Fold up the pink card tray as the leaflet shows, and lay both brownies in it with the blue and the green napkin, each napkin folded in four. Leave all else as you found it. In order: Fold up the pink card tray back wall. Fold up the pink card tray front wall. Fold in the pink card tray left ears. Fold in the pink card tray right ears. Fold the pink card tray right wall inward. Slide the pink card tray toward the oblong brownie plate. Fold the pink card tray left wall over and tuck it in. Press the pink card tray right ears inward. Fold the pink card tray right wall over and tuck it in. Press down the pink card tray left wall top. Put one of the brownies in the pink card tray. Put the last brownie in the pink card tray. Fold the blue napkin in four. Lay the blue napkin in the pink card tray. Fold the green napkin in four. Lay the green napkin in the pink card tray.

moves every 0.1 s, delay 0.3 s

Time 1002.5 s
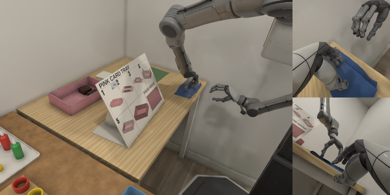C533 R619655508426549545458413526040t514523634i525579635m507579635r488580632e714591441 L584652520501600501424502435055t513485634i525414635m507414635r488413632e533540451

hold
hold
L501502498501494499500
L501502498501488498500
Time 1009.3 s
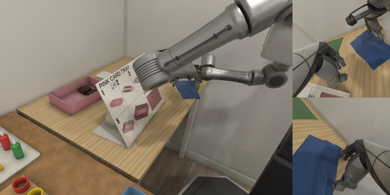C533 R597649530500600502520498598074t511506634i525596635m506596635r488597632e675600475 L550630495500600509506509401020t516467634i525431635m506431635r488430632e511566389

hold
R502500500 L501499500
hold
R501499500
hold
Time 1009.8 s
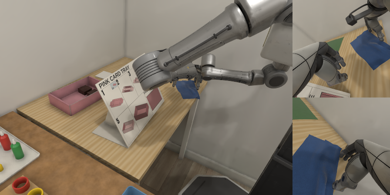C533 R597649530500600501520499598074t511506634i525596635m506596635r488597632e675600475 L550630495500600509506509401020t516467634i525431635m506431635r488430632e511566389

hold
R501502499e501499505
R502505499e502499508
R502507500e502499506
R502507500
R501506500
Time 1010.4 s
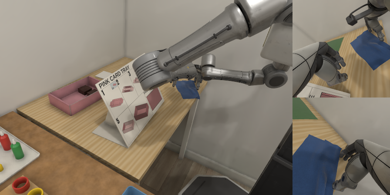C533 R597649530500600501520499598074t511506634i525596635m506596635r488597632e676600475 L550630495500600509506509401020t516467634i525431635m506431635r488430632e511566389

R501506499
R501506499
R502506499
hold
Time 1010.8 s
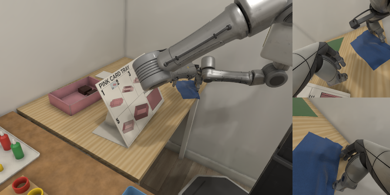C533 R597652530500600501520499598074t511506634i525596635m506596635r488597632e676600476 L550630495500600509506509401020t516467634i525431635m506431635r488430632e511566389

R502502499
hold
hold
R499502502501495500500
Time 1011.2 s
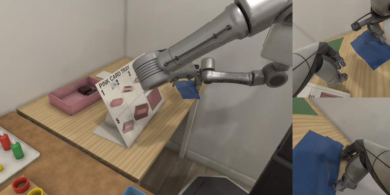C533 R597654530500600501520499598074t511505634i525596635m506596635r488597632e676600476 L550630495500600509506509401020t516467634i525431635m506431635r488430632e511566389

R498502504501489500500
R497502506501487500500t500501500
R497501506501487500500i499499500r500499500
R497501506501487500500t500507500i499497500m500498500r500496500
R497501507501486500500t501512500i499494500m500497500r500494500
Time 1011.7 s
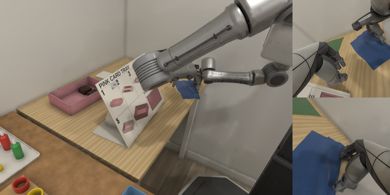C533 R597654531500600501513499599076t511504634i525596635m506596635r488597632e678600478 L550630495500600509506509401020t516467634i525431635m506431635r488430632e511566389

R497501506500486500500t501514500i500494500m500496499r500495500e510494518
R497501506501487500500t500510500i500495500m500496500r500495500e510493518
R497501507501487501500t500506500m500496500r500494500
R497502506501487501500i500497500m500496500r500494500
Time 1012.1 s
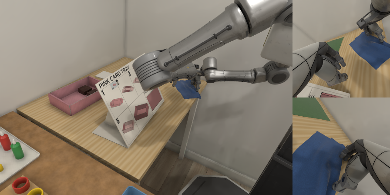C533 R595654534500600501494499600072t511505634i524593635m506594635r488593632e682598483 L550630495500600509506509401020t516467634i525431635m506431635r488430632e511566389

R497502506501487500500t500503500r500495500
R498502506501487500500t500503500
R497502507501486501500m500499500r500498500
R498502506500487501500
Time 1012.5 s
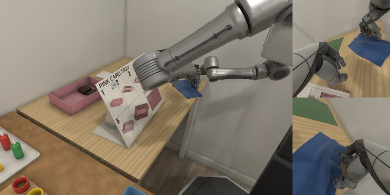C533 R593654536499600501476499597060t512512634i524588635m506589635r488586632e686595490 L550630495500600509506509401020t516467634i525431635m506431635r488430632e511565389

R499502504500492500500t500502500r500499500
Rm500499500r500499500
Rt500502500
Rr500499500
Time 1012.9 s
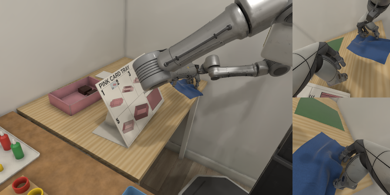C533 R591654539499600501458499591059t512512634i524586635m506587635r488583632e689592496 L550630495500600509506509401020t516467634i525431635m506431635r488430632e511566389

hold
Re499503495
R501501500e496509480
Re492514467
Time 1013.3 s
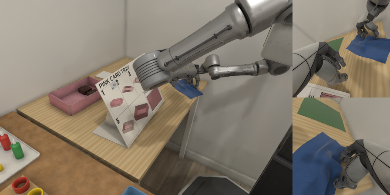C533 R591654539499600501456499590058t512512634i524585635m506586635r488582632e689592497 L550630495500600509506509401020t516467634i525431635m506431635r488430632e511566389

Re488515462 L501499499
Re486514462
R501502499501500500500e489509473
Re494504488
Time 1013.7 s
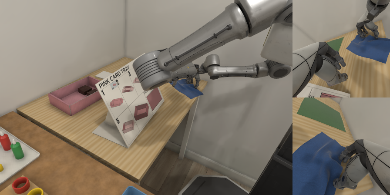C533 R591654539499600500456499590058t512512634i524585635m506586635r488581632e687595490 L550630495500600509506509401020t516467634i525431635m506431635r488430632e511565389

hold
hold
Rr500501500
Rt499497500i501505500m500505500r500507500
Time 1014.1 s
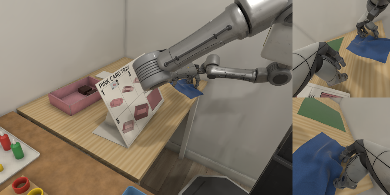C533 R591654539499600501456499590057t512513634i524586635m506586635r488581632e684599479 L550630495500600509506509401020t516467634i525431635m506431635r488430632e511566389

Rt499493500i501510500m500510500r500514500
Rt499491500i500512500m500511500r500515500
Rt498491500i500509500r500510499
Rt499492500i500504500
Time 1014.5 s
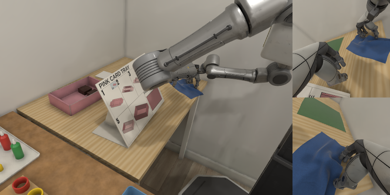C533 R591654539499600501456499590061t512512634i525589635m506589635r488586632e683599479 L550630495500600509506509401020t516467634i525431635m506431635r488430632e511566389

Rt499494500
Ri500499500
R501501500501498501500
R500501502501495501500
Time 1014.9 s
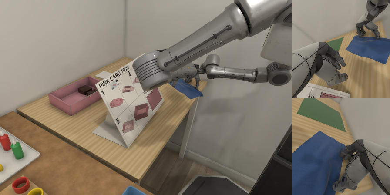C533 R591654539499600501456499590080t511503634i525599636m506598635r488599631e683599479 L550630495500600509506509401020t516467634i525431635m506431635r488430632e511566389

R500501503501493500500
R499501505501492500500t500504500i500499500m500499500r500498500
R499501505500492500500t500510501i500497500m500497500r500495500
R499501506500492500500t501515501i500494500m500496500r500495500
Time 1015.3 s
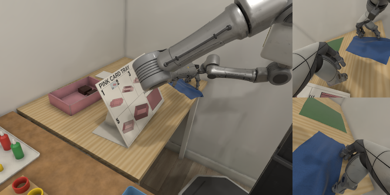C533 R591655540499600501452499588083t510499634i525598636m506598635r488599631e684599480 L550630495500600509506509401020t516467634i525431635m506431635r488430632e511566389

R499501505500492501500t501512501m500496500r500495500
R499501505501492501500t500508500r500496500
R499502505501492501500t500504500m500498500r500495500
R499502505501492500500t500503500i500499500m500498500r500496500
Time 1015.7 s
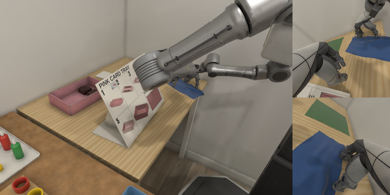C533 R590654542499600501442499582072t511506634i525593635m506595635r488594631e686597486 L551630495500600509506509401020t516467634i525431635m506431635r488430632e511566389

R499502505501493500500t500502500r500497500
hold
Rt500502500r500499500
R501501499500499501500m500499500r500499500
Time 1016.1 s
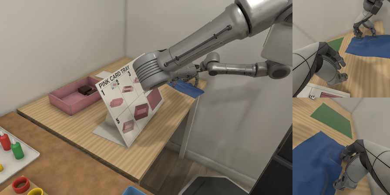C533 R589654544500600501433499575068t512508634i525591635m506592635r488588631e688595491 L551630495500600509506509401020t516467634i525431635m506431635r488430632e511566389

hold
R501501500t500501500r500499500
hold
L503502502500503500500t499503500i500497500m500497500r500497500
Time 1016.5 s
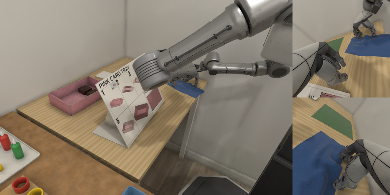C533 R589654544499600501432499573067t512508634i525591635m506591635r488587631e688594493 L551630495500600509506509401020t516467634i525431635m506431635r488430632e511566389

Rr500499500 L506507508498509501500
L509511514497514501500t499503500
L510512516496517501500t499504500i500496500m500497500r500497500
L510512515496517501500i500497500
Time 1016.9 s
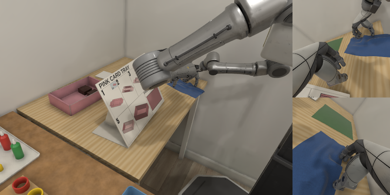C533 R589654545499600501432499573067t512508634i525591635m506591635r488586631e688594493 L551631496500600508503508400023t515468634i525430635m506429635r488429632e511565389

L511511515496517501500t499505500i500495500m500495500r500495500
L511511514496516501500t500502500i500498500m500498500r500498500
L511511515496516501500t499505500i500496500m500495500r500496500e501475541
L511511515496517501500t500502500i500498500m500498500e504473544
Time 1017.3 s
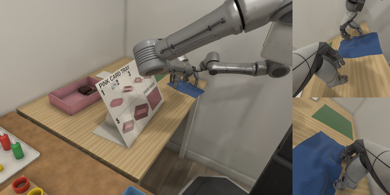C533 R589654545499600501432499573067t512508634i525591635m506591635r488586631e688594493 L555636502499600503479502402031t515473634i525426635m507426635r488425632e509560401

L510511515496517501500t499505500i500495500m500495500r500495500e508472546
L510512514496516501500t500502500i500498500m500498500r500498500e513470549
L511512514496516501500t499505500i500496500m500495500r500496500
L508510512497513501500t499506500i500494500m500494500r500494499
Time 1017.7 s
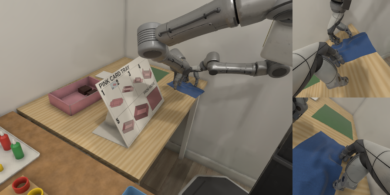C533 R589654545499600501432499573067t512508634i525591635m506591635r488586631e688594493 L559641507498600498459497409039t514477634i525422635m507422635r488421632e510550418

L504509507499507501500i500495500m500495500
L501510500
L500511497
L500511498
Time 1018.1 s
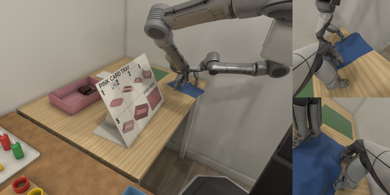C533 R589654545499600500432499573067t512508634i525591635m506591635r488586631e688594493 L563647514495600493438491422052t513483634i525415635m507415635r488415631e517538438

L500511499
L501509499
hold
hold
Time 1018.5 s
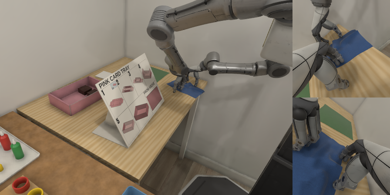C533 R589654545499600501432499573067t512508634i525591635m506591635r488586631e688594493 L563652514495600493438491422054t513484634i525414635m507414635r488413631e520540440

hold
L500501498i500499500
hold
L502501500
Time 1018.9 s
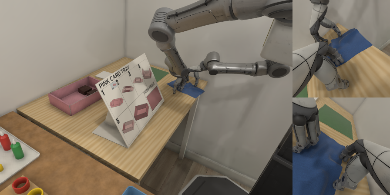C533 R589654545499600501432499573067t512508634i525591635m506591635r488586631e688594493 L563654514495600494438492422054t513484634i525415635m507414635r488413631e522542440

L504501502i500498500
L506501503
L507501504i500497501m500499501
L506501504
L506501504i500496501
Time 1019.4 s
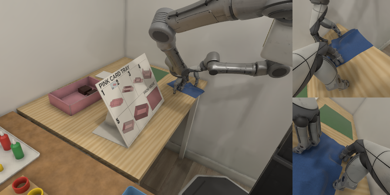C533 R589654545499600501432499573067t512508634i525591635m506591635r488586631e688594493 L564654515495600494438492422054t513485634i525415635m507414635r488413631e522542441

L506501503
L506501503
Li500496500
Li501495500m500498500
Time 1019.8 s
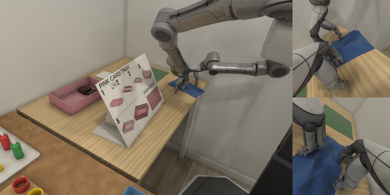C533 R589654545499600501432499573067t512508634i525591635m506591635r488586631e688594493 L566654517495600494438492422054t513485634i525415636m507415635r488413631e524542443

hold
hold
hold
Re497502495
Re492507483
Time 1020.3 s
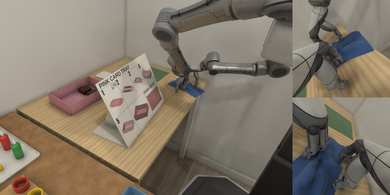C533 R589654545499600501432499573067t512508634i525591635m506591635r488586631e688594493 L567654518495600494438492422055t513485634i525413635m507413635r488413631e526542444

Re487511473
R500501498e483512469 Li500498500
Re484510472
Lm499500500
hold
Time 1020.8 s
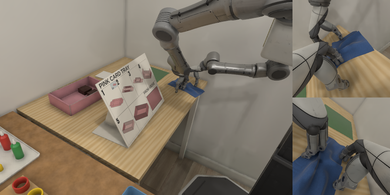C533 R589654545499600500431499573067t512508634i525591635m506591635r488586631e686596487 L567654518495600494438492422055t513485634i525413635m507413635r488413631e526542444

hold
Li500499500
R501501499 L500501497
R502502498 L499501494m500500501
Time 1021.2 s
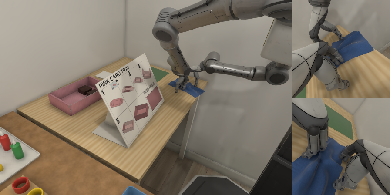C533 R589654545499600501431499573067t512508634i525591635m506591635r488586631e682599481 L568654518495600494438492422055t513485634i525413635m506413635r488413631e526542444

R503502497501499500500 L498501491
R503501496m500499500 L497501489
R503502496500498501500i500499500r500499500 L498502488i500501500m501501500
R503502496500498501500t500499500 L498502488
R503502495t500499500m500499500 L499502488i500502500
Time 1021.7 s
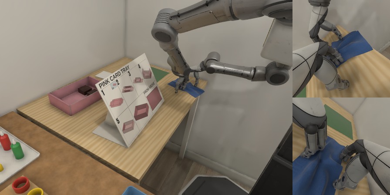C533 R589654544499600501431499573065t512509634i525591635m506591635r488586631e682599480 L567654517495600494438492422056t513485634i525412635m506413636r488413631e524543442

R504502494501498500500t500499500i500499500r500499500 L501502488i500502501
R504502492t500499500m500499500 L503502489
R504502492500498500500t500499500i500499500m500499500r500499500 L505502490i501502500
R504502492500497501500t500499500i500499500m500498500r500499500 L506502489i501502500
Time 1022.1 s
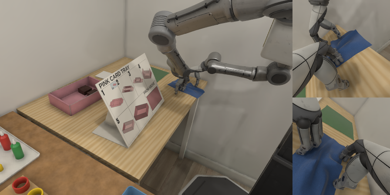C533 R590654543499600501430499571063t512511634i525590635m506590635r488585631e684599480 L566654513495600494438492422055t513485634i525412635m507414635r488413631e521545438

R504502493 L505502489
R504502492500498500500t500500501i500498500r500499500 L505502490
R503502491500497500500m500499500r500498500 L505502490
R503502492t500499500 L505502491
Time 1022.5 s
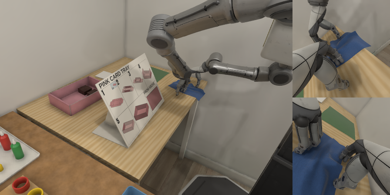C533 R591654541499600501427499569061t512512634i525590635m506589635r489584631e686598479 L568654510495600494438492422054t513485634i525414635m507414635r488413631e519547434

Rt500499500i500499500m500499500 L503502494m499499500
Ri500499500r500499500
Rt500499500m500499500 Li501499500
Ri500499500r500499500
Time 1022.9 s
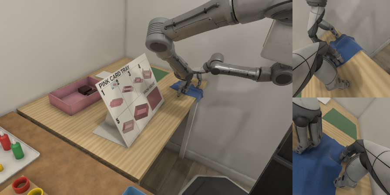C533 R592654538499600501425499566057t513514634i525588635m506587635r489582631e689598479 L570654507495600494438492422054t513485634i525415636m507414635r488413631e518549431

Lm500499500
Ri500498500m500499500 Li501498500
hold
Rt500500501r500499500 Li500498500
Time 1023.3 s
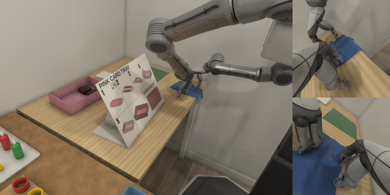C533 R593654538499600500425499566057t513514634i525588636m506586635r489581631e689598479 L570654506495600494438492422054t513485634i525415635m506414635r488413631e518549431

Lm501499500
Rm500499500
L500501498
Rt500500499i500499500r500499500 Lm500500501
